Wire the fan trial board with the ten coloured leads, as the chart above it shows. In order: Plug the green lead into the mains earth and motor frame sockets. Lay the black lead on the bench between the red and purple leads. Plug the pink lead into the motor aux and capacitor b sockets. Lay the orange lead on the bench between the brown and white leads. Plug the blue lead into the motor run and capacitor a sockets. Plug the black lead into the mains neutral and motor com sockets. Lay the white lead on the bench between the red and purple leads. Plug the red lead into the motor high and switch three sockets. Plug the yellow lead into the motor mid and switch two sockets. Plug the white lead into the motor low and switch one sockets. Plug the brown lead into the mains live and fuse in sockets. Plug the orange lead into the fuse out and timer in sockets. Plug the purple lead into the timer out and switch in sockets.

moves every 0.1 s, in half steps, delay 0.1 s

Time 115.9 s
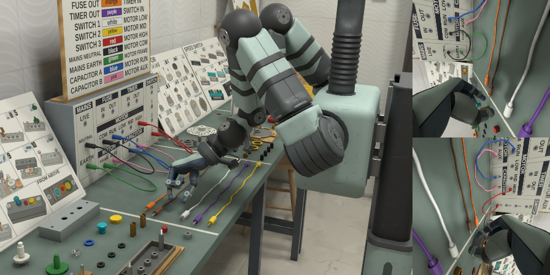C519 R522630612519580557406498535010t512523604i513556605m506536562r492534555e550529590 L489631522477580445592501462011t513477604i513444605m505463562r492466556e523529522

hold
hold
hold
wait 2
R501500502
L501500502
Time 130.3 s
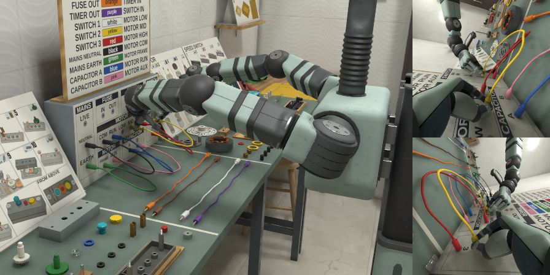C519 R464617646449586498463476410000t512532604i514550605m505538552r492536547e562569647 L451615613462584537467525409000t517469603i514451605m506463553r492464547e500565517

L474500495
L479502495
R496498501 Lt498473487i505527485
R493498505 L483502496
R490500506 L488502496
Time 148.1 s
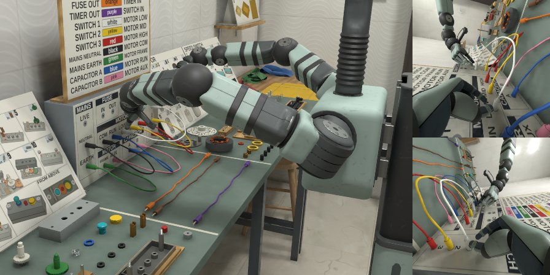C519 R466598646444583503461477411002t517530604i513552606m506538553r492536547e571557648 L449606598456583534473524407003t515472604i513449604m505462553r492464547e500554500

R560472451506546493500t496494500m500497505r500499504e573448500 L545444418490454497500i500497501m500501504r500502506
R557486454507550491500t497497500m499499505r500499504e557454491 L540464414490450497500t499501501m500502504
R554492456507552491500r500499504 L536478415491450499500m500501503r500500503
R551496454506552493500m500501503 L532488417490450497500r500500502
R551496454506552493500m500500502 L532492417489448498500m500500502
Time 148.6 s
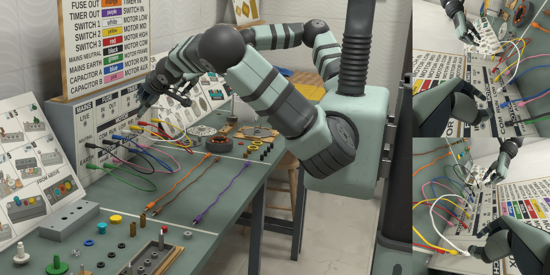C519 R483591635455584529426484434010t513523604i513556606m505536559r492534553e590543648 L460592576448585508512517402010t513477605i513444606m505465559r492466554e513533485

R551498459508552493500m500500502r500500501 L532496417489450498500
R549500460508552493500m500500502 L532498417489450498500m500499501
R546506459506552493500 L530506417490450497500m500499501
R547514460505554492500 L530514417490448497500m500499501
R548528462505554492500 L530528417489448498500m500499501
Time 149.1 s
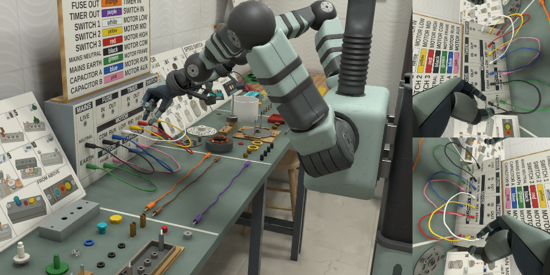C519 R497592625480584551403491476011t513523604i513556606m505536562r492534555e588527633 L469592553452585477556508417010t513477605i513444606m505464561r492466555e526522485

R546542463506552493500 L528542418489450498500
R543564466506548493500e416494406 L525568426491454499500
R539588472504544494500e405518417 L520592436493460498500
R528606478503534497500e400538430 L515610451493468498500
R520608486503524497500 L510614464495476498500
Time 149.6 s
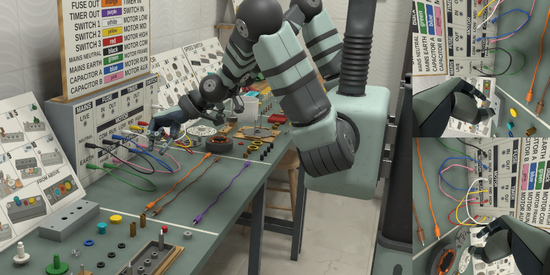C519 R509606616510581557402497521011t513523604i513556606m505536562r492534555e569522607 L476606531469582452585502448010t513477605i513444606m505463562r492466555e528521496

R517594489501516497500e426546441 L508598476496484500500e451554562
R513576490502512499500e445540446 L509578484498490501500
R510550494500506500500e462532470 L507552491
R507530495 L505532496500498500500
R504514500500502500500 L504514500
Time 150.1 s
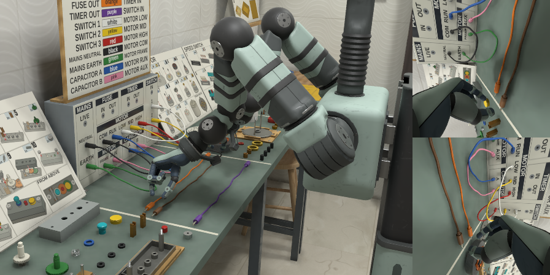C519 R513629613519580557406498535011t513523604i513556606m505536562r492534555e552533593 L477630525476581446592501460010t513477605i513444606m505463562r492466555e517533511

hold
R500500500
hold
hold
L502500499
R503500501
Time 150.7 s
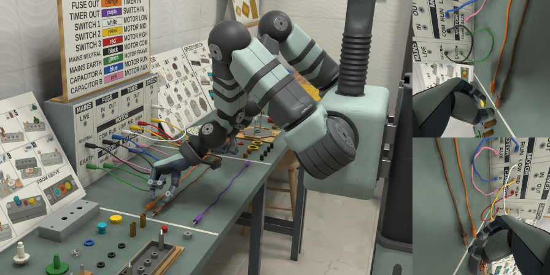C519 R513631613520580557407498536011t513523604i513556606m505536562r492534555e550534592 L477632525477581446592500461010t513477605i513444606m505463562r492466555e516534512

R503500503
L502498499
hold
hold
R499512498 L502514499498498501500
R497524499 L502530499499496503500
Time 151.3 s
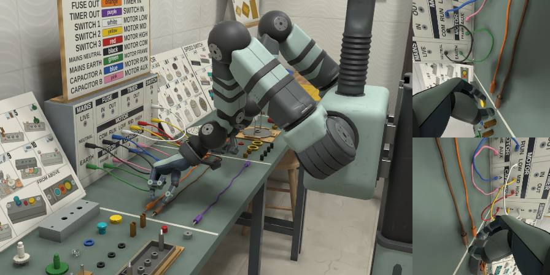C519 R513631614520580557407498536011t513523604i513556606m505536562r492534555e550534593 L477632524477581446592500461010t513477605i513444606m505463562r492466555e516534512

R498528501 L500532500
R500524500 L500526500
R504518499 L504518500
R504512499 L504510499
L502504499
